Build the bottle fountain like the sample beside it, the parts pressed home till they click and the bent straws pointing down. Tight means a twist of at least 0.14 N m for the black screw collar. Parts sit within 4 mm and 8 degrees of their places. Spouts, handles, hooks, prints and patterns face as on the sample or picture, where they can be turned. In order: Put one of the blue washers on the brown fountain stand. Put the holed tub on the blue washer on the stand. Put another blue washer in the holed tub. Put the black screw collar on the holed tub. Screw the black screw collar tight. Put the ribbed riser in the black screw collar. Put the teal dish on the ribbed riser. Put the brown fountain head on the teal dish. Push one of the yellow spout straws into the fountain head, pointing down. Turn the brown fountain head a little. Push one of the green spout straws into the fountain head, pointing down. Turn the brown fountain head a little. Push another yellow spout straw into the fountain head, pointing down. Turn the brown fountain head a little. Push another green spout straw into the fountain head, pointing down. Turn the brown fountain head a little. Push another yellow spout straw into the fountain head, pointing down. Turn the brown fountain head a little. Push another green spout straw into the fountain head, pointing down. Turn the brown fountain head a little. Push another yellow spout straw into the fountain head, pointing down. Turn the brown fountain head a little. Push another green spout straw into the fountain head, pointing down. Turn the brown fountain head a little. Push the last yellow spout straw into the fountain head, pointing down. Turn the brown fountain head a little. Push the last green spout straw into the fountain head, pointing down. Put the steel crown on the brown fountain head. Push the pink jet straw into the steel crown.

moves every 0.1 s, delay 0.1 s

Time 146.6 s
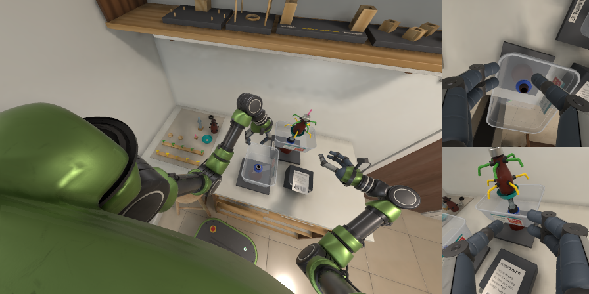C557 R614639328481534592598512516032t500475645i512524647m488524647e576650231 L540646356498600498600502492044t500531646i512470647m488469647e482644302

L468506565497477503500
L467510564497478503500
L466512564498478502500
L465514563498478501500
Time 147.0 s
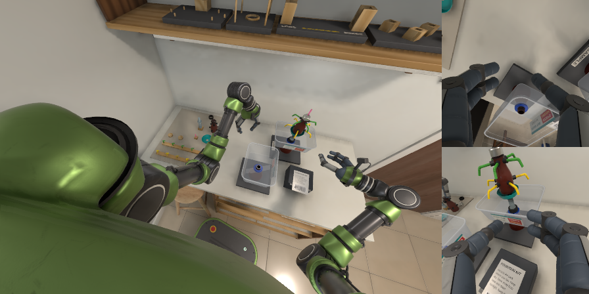C557 R614639328481534592598512516032t500475645i512524647m488524647e576650231 L530649377496600493598505518044t500531646i512470647m488469647e480639313

L465515562499478501500
L464516561500478500500
L463517560500478500500
L461518559501478499500
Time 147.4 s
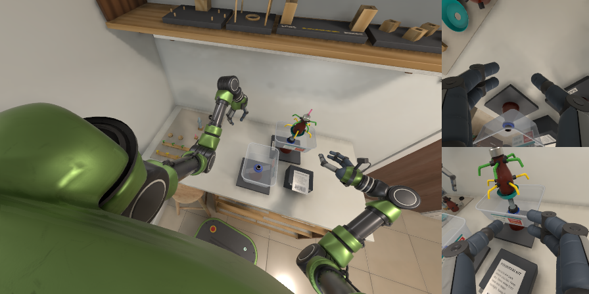C557 R614639328481534592598512516032t500475645i512524647m488524647e576650231 L519654398497599490591507542044t500531646i512470647m488469647e477634322

L460519558502477499500
L458521556503477499500
L457522554504477499500
L455524551504477500500
